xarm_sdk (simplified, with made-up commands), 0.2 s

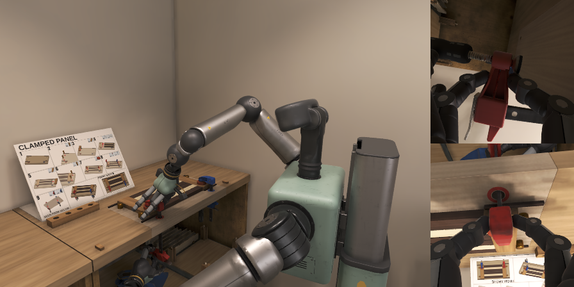R 571 38 914, 42 -7 -91, 17 98 0, 20, tips 0 -21 145, 23 102 130, 0 17 146, -23 102 130. L 616 28 694, 25 -96 9, 14 13 98, 17, tips 0 14 142, 23 -78 145, 0 -21 147, -23 -78 145. Base. Camera -66 885 1413, 42 -87 -24, -90 -44 1
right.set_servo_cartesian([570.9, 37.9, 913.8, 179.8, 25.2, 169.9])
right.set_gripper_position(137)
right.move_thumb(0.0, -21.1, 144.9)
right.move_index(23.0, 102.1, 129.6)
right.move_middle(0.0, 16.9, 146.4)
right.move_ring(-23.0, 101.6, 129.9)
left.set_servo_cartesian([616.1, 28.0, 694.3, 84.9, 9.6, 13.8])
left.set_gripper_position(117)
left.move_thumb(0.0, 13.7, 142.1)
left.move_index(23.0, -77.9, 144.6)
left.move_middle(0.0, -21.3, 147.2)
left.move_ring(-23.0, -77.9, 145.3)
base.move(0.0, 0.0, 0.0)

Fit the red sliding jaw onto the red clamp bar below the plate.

right.set_servo_cartesian([571.5, 37.7, 914.0, 179.8, 25.4, 169.8])
right.set_gripper_position(31)
right.move_thumb(0.0, -9.1, 139.9)
right.move_index(23.0, 96.5, 134.3)
right.move_middle(0.0, -1.3, 139.1)
right.move_ring(-23.0, 95.6, 134.9)
left.set_servo_cartesian([615.9, 30.5, 701.1, 92.4, 7.1, 14.8])
left.set_gripper_position(17)
left.move_thumb(0.0, -4.9, 132.5)
left.move_middle(0.0, 18.3, 125.4)
base.move(0.0, 0.1, 0.0)
